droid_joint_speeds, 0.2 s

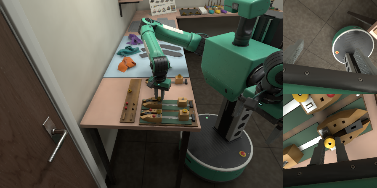R joints 114 23 -105 106 -71 80 35, 509 -35 890, 0 -1 -100, 70 -72 1, 22. L joints 149 74 -114 117 119 -112 46, 398 399 1058, 0 0 -100, 0 -100 0, 110. Torso joints 455. Base. Camera 828 599 1492, -25 -74 -63, -93 37 -7

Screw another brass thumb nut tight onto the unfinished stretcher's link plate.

[0.22, -0.05, -0.26, 0.01, 0.18, -0.25, 2.18, 1.00, 0.00, 0.00, 0.00, 0.00, 0.00, 0.00, 0.00, 0.00, 0.001, 0.000, 0.000, 0.00]
